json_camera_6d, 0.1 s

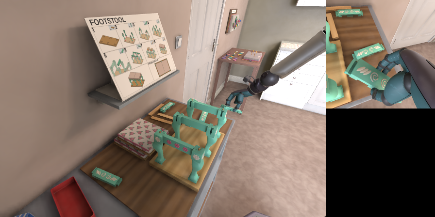R 387 -3 916, -33 90 28, -31 -38 87, 33, tips 15 22 124, 23 70 125, 6 71 126, -10 42 56, -22 42 51. Base. Camera 659, 1 -84 -55
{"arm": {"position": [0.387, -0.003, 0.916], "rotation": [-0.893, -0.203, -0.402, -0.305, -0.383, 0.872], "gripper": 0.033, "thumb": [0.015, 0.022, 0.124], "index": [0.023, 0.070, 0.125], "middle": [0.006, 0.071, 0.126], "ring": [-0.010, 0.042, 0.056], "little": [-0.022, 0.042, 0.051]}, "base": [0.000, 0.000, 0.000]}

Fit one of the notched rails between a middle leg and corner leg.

{"arm": {"position": [0.377, -0.022, 0.880], "rotation": [-0.892, -0.367, -0.265, -0.142, -0.328, 0.934], "gripper": 0.019, "thumb": [0.015, 0.039, 0.120], "index": [0.023, 0.062, 0.123], "middle": [0.006, 0.062, 0.123], "ring": [-0.011, 0.042, 0.056], "little": [-0.022, 0.042, 0.051]}, "base": [0.000, 0.000, 0.000]}
